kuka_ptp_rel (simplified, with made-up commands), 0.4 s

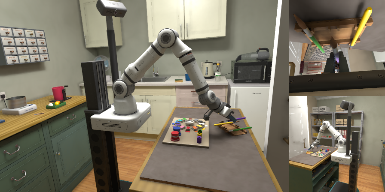R joints 4 43 111 117 31 33, 694 63 73, 62 42 -67, -55 83 2, 8. Torso joints 560. Base. Camera 586 -1019 486, -35 91 -24, 94 34 -7

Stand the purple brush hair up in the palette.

PTP_REL {A1 3.43, A2 -7.21, A3 -7.33, A4 -39.77, A5 10.37, A6 33.18}
GRIP(5.7)
